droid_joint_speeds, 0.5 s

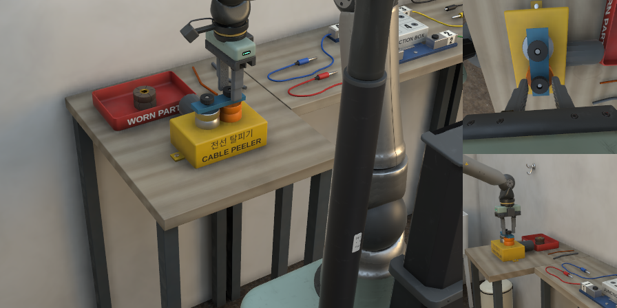R joints 4 6 8 109 -1 65 92, 460 22 125, 0 0 -100, 100 4 0, 38. Torso joints 391. Camera -680 709 911, 70 -42 -58, -51 -86 1

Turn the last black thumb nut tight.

[0.20, 0.00, 0.21, 0.00, -0.02, 0.00, -2.01, 0.66, -0.001]
